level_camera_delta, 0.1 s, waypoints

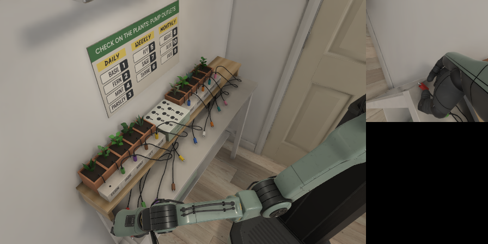R -172 870 304, 1 97 25, -100 0 4, 13, tips 22 34 128, 23 79 130, 8 52 89, -14 49 79. Base. Camera 884, 0 72 70, 100 0 0

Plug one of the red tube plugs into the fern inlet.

R502501501465500501501t500500500i500499500m500500500r500500500 B500500500
